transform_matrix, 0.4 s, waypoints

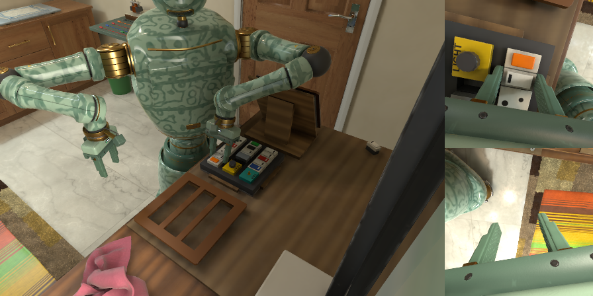R 381 -318 111, 0 0 -100, 83 -56 0, 57. L 389 36 59, 15 -20 -97, -82 -57 0, 47. Base. Camera 1133 -191 740, -73 24 -64, 31 95 -1
right matrix: 0.557 0.831 0.002 0.381 0.831 -0.557 0.005 -0.318 0.005 -0.001 -1.000 0.111; gripper: 0.057
left matrix: 0.555 -0.819 0.145 0.389 -0.794 -0.573 -0.200 0.036 0.247 -0.005 -0.969 0.059; gripper: 0.047
base: 0.000 0.000 0.000

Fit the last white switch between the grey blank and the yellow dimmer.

right matrix: 0.557 0.831 0.002 0.381 0.831 -0.557 0.004 -0.318 0.005 -0.001 -1.000 0.111
left matrix: 0.555 -0.819 0.145 0.388 -0.794 -0.574 -0.200 0.035 0.247 -0.004 -0.969 0.066; gripper: 0.057
